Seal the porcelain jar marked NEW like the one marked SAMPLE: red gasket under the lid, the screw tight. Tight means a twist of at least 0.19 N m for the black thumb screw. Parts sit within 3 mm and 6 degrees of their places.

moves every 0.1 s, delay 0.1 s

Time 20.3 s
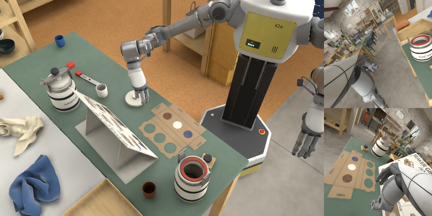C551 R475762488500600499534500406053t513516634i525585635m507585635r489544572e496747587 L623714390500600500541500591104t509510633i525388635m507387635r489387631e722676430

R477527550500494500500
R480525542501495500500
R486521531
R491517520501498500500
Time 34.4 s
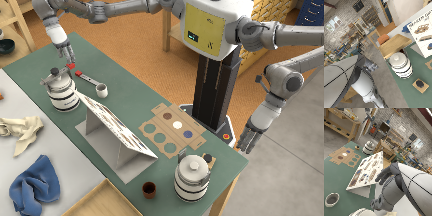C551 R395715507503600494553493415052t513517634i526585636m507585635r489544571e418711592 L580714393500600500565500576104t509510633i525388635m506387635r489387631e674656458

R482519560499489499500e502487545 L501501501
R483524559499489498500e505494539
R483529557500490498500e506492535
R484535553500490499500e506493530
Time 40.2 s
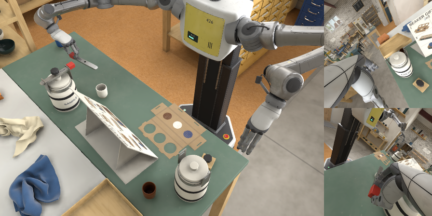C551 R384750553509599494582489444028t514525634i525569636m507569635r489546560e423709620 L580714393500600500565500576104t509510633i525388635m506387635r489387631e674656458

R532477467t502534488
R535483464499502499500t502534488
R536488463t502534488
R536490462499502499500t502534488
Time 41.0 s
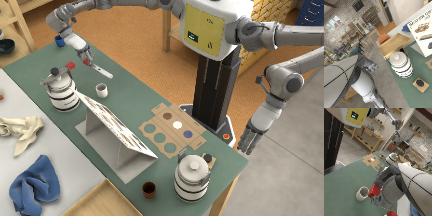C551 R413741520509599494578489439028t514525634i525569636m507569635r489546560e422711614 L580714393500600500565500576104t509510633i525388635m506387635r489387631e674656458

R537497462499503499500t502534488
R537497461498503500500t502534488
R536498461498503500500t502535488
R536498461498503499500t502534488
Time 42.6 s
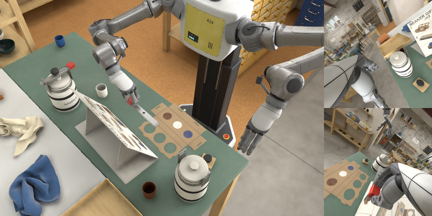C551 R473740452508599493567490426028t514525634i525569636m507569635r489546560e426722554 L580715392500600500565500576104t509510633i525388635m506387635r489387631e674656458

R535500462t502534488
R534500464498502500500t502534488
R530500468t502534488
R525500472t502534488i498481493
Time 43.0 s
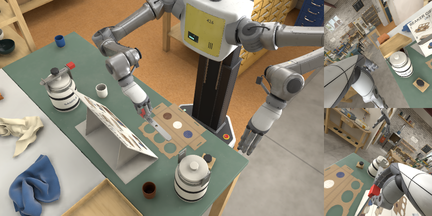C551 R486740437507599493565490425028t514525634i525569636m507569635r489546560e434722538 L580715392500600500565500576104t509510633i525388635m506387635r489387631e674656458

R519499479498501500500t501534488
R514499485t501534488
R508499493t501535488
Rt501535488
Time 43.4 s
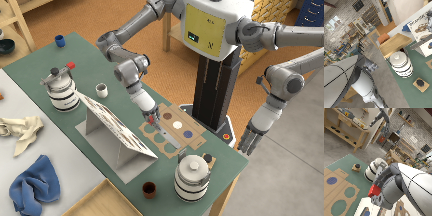C551 R491740431507599492565489424028t514525634i527569636m507569636r489546560e439721530 L580715392500600500565500576104t509510633i525388635m506387635r489387631e674656458

R500500501t501535488
Rt501535488
Rt502535488
R500499502499500499500t502535488
Rt502535488
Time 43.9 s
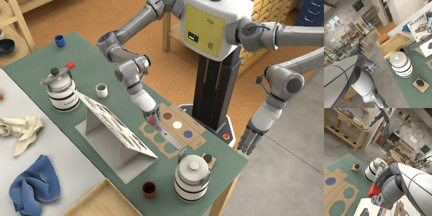C551 R491740431507599491564489424028t514525634i527569636m507569636r489546560e439722530 L580715392500600500565500576104t509510633i525388635m506387635r489387631e674656458

R498499501497502498500t502535488
R498499499495503496500t502535488
R501500496t502535488
R506500493498501499500t502535488
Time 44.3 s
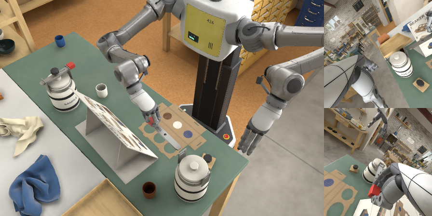C551 R491740430510599487562483423028t514525634i527569636m507569636r489546560e439724532 L580714393500600500565500576104t509510633i525388635m506387635r489387631e674656458

R508500491t502535488
R508499492t502535488
R508499493t502535488
R507499494t502535488
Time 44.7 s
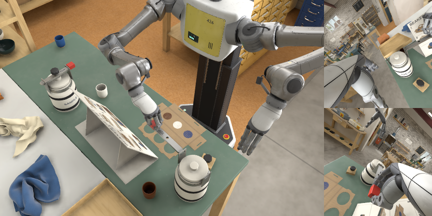C551 R494740426510599487562484423028t514525634i527569636m507569636r489546560e442723528 L580715392500600500565500576104t509510633i525388635m506387635r489387631e674656458

R509499492t502535488
R512500488t502535488
R516500483t502535488
R520499479t502535488
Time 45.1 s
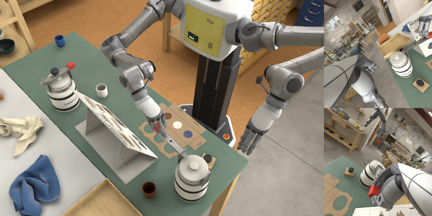C551 R498740421510599487562484423028t514525634i527569636m508569636r489546560e447722522 L580714393500600500565500576104t509510633i525388635m506387635r489387631e674656458

R522498477t502535488
R523498476t502535488
R522499477t502535488
R520499479t502535488
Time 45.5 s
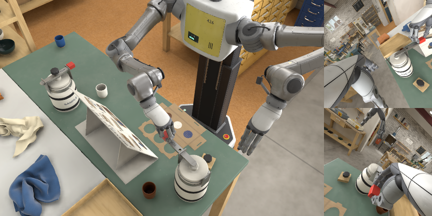C551 R509740408510599488562484423028t514525634i527569636m508569636r489546560e456719512 L580715392500600500565500576104t509510633i525388635m506387635r489387631e674656458

R515499484t502535488
R511498489t502535488
R508499492t502535488
R507499493t502535488
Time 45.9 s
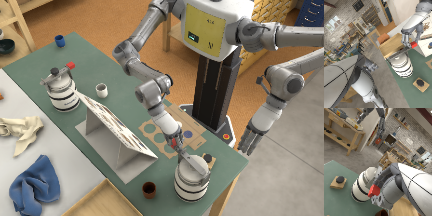C551 R514740402510599487562484423028t514525634i527569636m507569636r489546560e463717507 L580715392500600500565500576104t509510633i525388635m506387635r489387631e674656458

R505498496t502535488
Rt502535488
Rt502535488
Rt502535488
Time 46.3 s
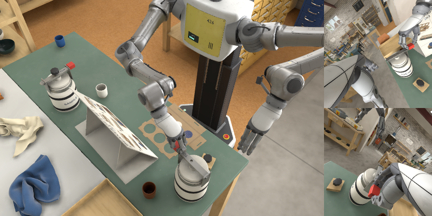C551 R515740400510599487562484423028t514525634i527569636m508569636r489546560e464716506 L580715392500600500565500576104t509510633i525388635m506387635r489387631e674656458

Rt502535488
Rt502535487
R499499502t502535487
R499498503t502535488
R499498503t502535488
Rt502535487
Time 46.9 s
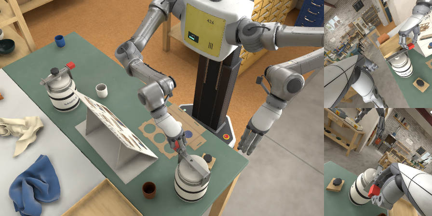C551 R515740400510599487562484423028t514525634i527569636m508569636r489546560e464716506 L580715392500600500565500576104t509510633i525388635m506387635r489387631e674656458

Rt502535487
Rt502535487m498481491
R499499502t501520495i498490497m499489496
Rt500502500i500499500m500499500
R499499503498500498500t500499500i500501500m501500500
R499499504495500495500m500500499
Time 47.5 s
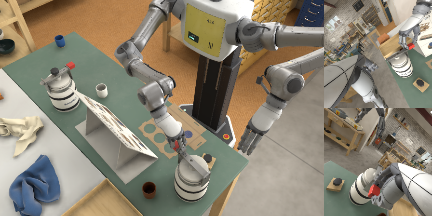C551 R515740400510599486562483423030t514523634i527570636m507570636r489546560e464717506 L580715393500600500565500576104t509510633i525388635m506387635r489387631e674656458

R498499504492500493500t500500499i500501499m500501499
R498499504491500492500i500501500
R499499503491500493500t500497500i500504500m500504500
R500500502492500493500t500498500i499507500m500506500r500498505
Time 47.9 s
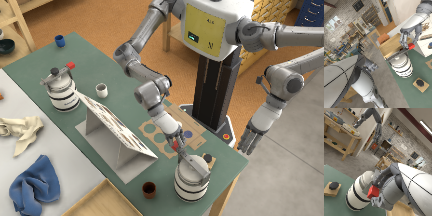C551 R515739401521594474559467426034t514522633i527572636m508572636r489546560e460725511 L580714393500600500565500576104t509510633i525388635m506387635r489387631e674656458

R501500501493500494500t500500501i499505500m499504500r500497507
R502500499r500498507
R503500498498500499500t501503501i499500500r500500505
R504501497t501504500r500500504
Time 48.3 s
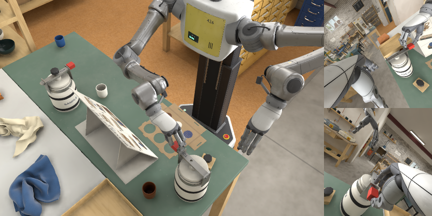C551 R515738400526591468557459429041t513519635i526577636m507576636r489543569e461728513 L580714393500600500565500576104t509510633i525388635m506387635r489387631e674656458

R504501497t501505500
R503500498t501505500
R502500499t501504500
R502500500t501503499
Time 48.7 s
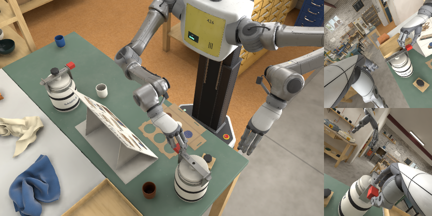C551 R517739398526591468557459429037t514524635i525577636m507576636r489543571e462728512 L580715392500600500565500576104t509510633i525388635m506387635r489387631e674656458

hold
R501500501t500502499
R500499501
R499498502
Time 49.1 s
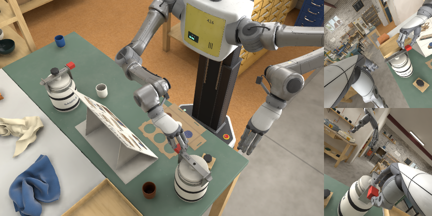C551 R517738398526591468557459429037t514523634i525577636m507576636r489543571e462728511 L580715393500600500565500576104t509510633i525388635m506387635r489387631e674656458

R498496504
R498493505t500501500
R498492504
R499495503t500499500
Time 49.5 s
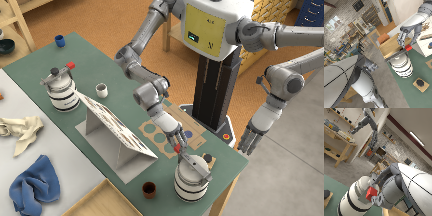C551 R516735399526591467557459429036t514525634i525577636m507576636r489543571e461727512 L580715393500600500565500576104t509510633i525388635m506387635r489387631e674656458

hold
Rt500501500
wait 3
Lr500501500
Lr499519501
Lr499551488
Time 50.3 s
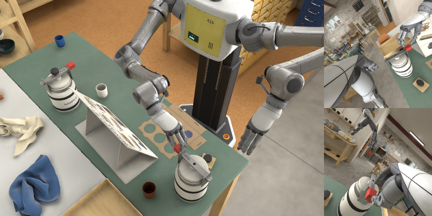C551 R516735399526591468557459429035t514526634i525577636m507576636r489543571e461727512 L580715393500600500565500576104t509510633i525388635m506387635r488393632e674656458

Li501500500r500565456
Lr501545447
Lr502516461
Lr501502484
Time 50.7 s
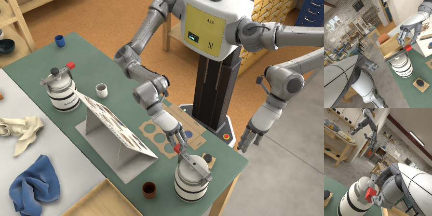C551 R516735399526591468557459429035t514526634i525577636m507576636r489543571e461727512 L580715393500600500565500576104t509510633i526388635m506387635r489458578e674656458

Lr501500493
R499499502 L499501502t500497501i500502501m500501500r500499495
R498491503 L494506506500504500500t501493501i500506501m500505500
R496481505 L486512511500508500500t501491501i500509501m500508500
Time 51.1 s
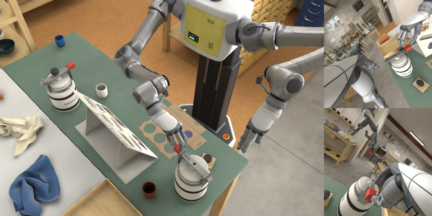C551 R516733399526591467557459429035t514526634i525577636m507576636r489543571e461726512 L579716394500600500568500573096t510505634i526394637m506391635r489457572e673656457

R486479514501500500500 L479520516500514500500t502490500i500508499m500510500
R473481524502500501500 L473527519500519500500t501491500m500510500
R461484532503500502500 L470533521500526500500t501491499m500511500
R455486537503500503500e465487526 L470538521500532500500t501491500i500503499m500511500
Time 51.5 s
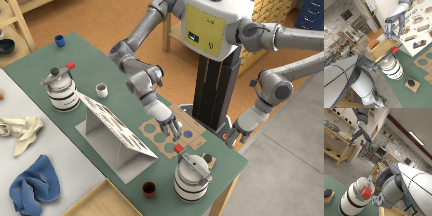C551 R506726408524592469557461428035t514526634i525577636m507576636r489543571e452723517 L569726400501600500585500553077t511494634i526400635m506403635r489457571e670660450

R453487540504500503500 L474539519500535501500t502491500i500507500m500511500
R453488541505499503500 L478539517501536501500t501496500i500510500m500505500
R453490541506499504500 L482540514501536501500t500497500i500505500m500503500
R453490540506499504500 L483541512500535500500t500498500i500505500e475524470
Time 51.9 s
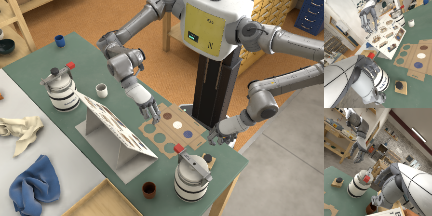C551 R484720427518595475559469426035t514526634i525577636m507576636r489543571e437718531 L558745408500600501600500496059t513486634i526409635m506412635r489457571e662669438

R453491540507500504500 L485546511500535500500i500501500m500502500e472525470
R452492540507500505500 L487549510500533500500t500491499i500505500m500506499r500500498
R452492541507500505500 L491547508500527500500t500499500i500502500m501500500r500499500
R452493541507499505500 L495541506499521500500t500502500i500502500r500500501
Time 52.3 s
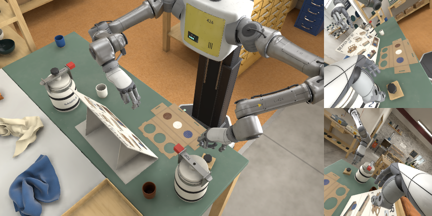C551 R466717441513598483561479423035t514526634i525577636m507576636r489543571e427712545 L553763411500600501590500457050t513481634i526413635m507416635r489457570e650681427

R453493541507499505500 L498531504499515500500m500497500r500500501
R453493541507500505500 L499522502499509500500
R452495541506500504500 L500512501500505500500
R451496541506500504500 L500504501
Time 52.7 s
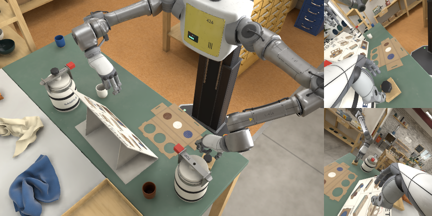C551 R446714459506599491562489422035t514526634i525577636m507576636r489543571e421707559 L553773411500600501582501443056t513485634i525413635m507413635r489457571e646688424

R452497541505500503500
R454498540504500503500
R459500536504500503500
R465501530504500502500
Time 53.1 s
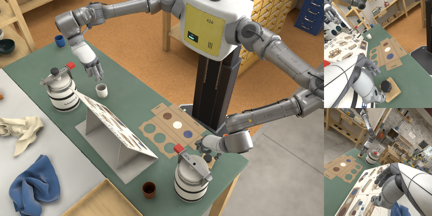C551 R425713477502600497562497422035t514526634i525577636m507576636r489543571e418703572 L553773412500600501582501443056t513485634i525413635m507413635r489457571e646688424

R474504522
R483507515502500501500
R492506508
hold
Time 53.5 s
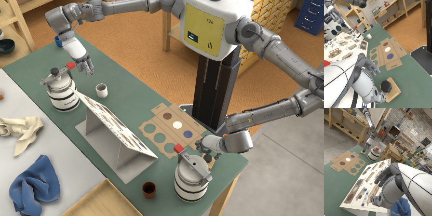C551 R418715482501600499562499422035t514526634i525577636m507576636r489543571e417703577 L553773412500600501582500443056t513485634i525413635m507413635r489457571e646688424

hold
hold
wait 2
R500501501
R501502501 L500500501
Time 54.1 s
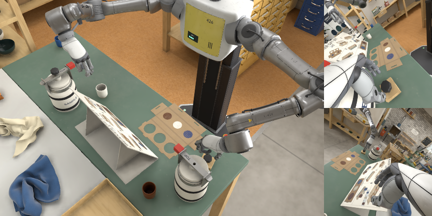C551 R418715482501600500562499422035t514526634i525577636m507576636r489543571e417703576 L553773412500600501582500443056t513485634i525413635m507413635r489457571e646688424

hold
hold
hold
L500509501499500500500t501496500i500503500m500503500
L500518501t500498500i500501500m500501500
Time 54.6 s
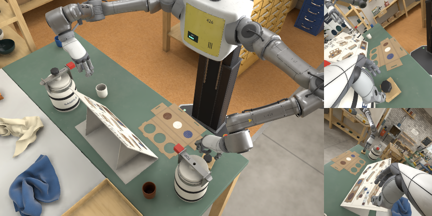C551 R419715482501600500562499422035t514526634i525577636m507576636r489543571e417703576 L553774411500600500582500443055t513485634i525413635m507413635r489457571e645689423

R500500501 L501522501t500492500i500503500m500503500r500500499
L501521500t500498500r499500500
L501517501t501496500i500505500m500504500r500500501
L501513502t501497500i500505500m500504500r500500501
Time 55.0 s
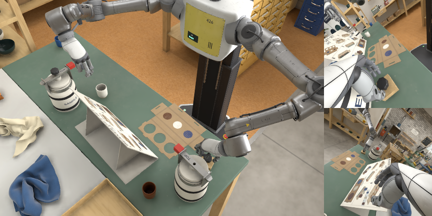C551 R418715481501600500562499422035t514526634i525577636m507576636r489543571e417703576 L553783411500600500582500443046t514479634i525418635m507417635r489457571e644693422

Li500505500m500504500
L500502501t501497500i500505500m500504500
Lt501497500i500505500m500504500
Lt501497500i500505500m500504500
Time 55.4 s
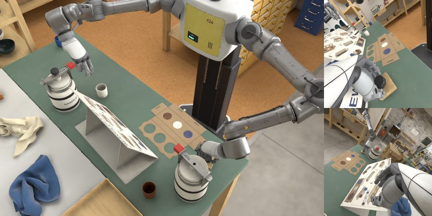C551 R418715482501600500562499422035t514526634i525577636m507576636r489543571e417703576 L553785411500600500582500443037t514476634i525423635m507422635r489457572e644694422

Lt501496500i500501500m500504500
Lt500501500i500499500m500504500
Lt500498500i500502500m501500500
Lt501492498i499506499m500502499r500500498
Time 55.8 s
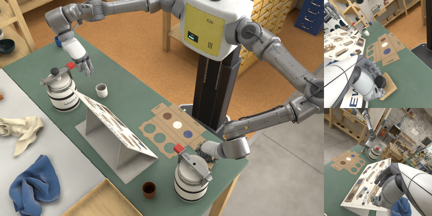C551 R418715482501600500562499422035t514526634i525577636m507576636r489543571e417703576 L553785411500600500582500443034t514476634i526425636m507425635r489457572e644694422

L500500501t501489498i499506499m500503499r500500497
L500494501t501488498i499506499m499504499r500500497
Re500498496 L500488501t501488497i499507498m500505498r500500497e499490500
L501485501t501488497i499508498m500506498r500500497
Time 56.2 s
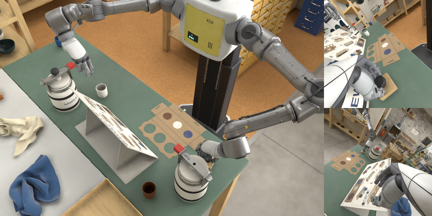C551 R418715481501600500562500422035t514526634i525577636m507576636r489543571e417703576 L553782411500600500582500443032t515474634i526425636m507425635r489456568e644692422

L501484501t501487497i499509498r500500497
L500481502t501487497r500500497
L500476501t501486497r500499497
L500465501t501486497r500499497
